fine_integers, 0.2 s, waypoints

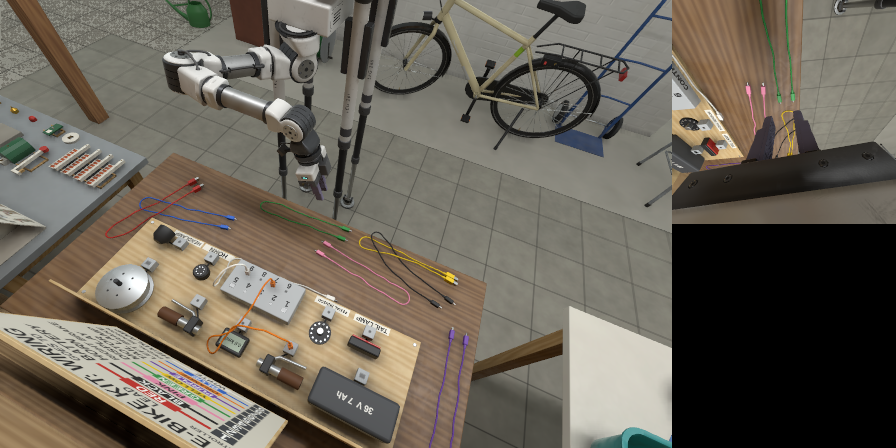R 599 260 986, -3 30 -95, -99 -14 -1, 27. Base. Camera 1123 470 1658, -54 -16 -83, -40 91 9
59925,25983,98623,-22069,19070,3307,2690,0,0,0

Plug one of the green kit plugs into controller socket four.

58752,26339,94709,-20017,17954,5941,2690,13,2,1
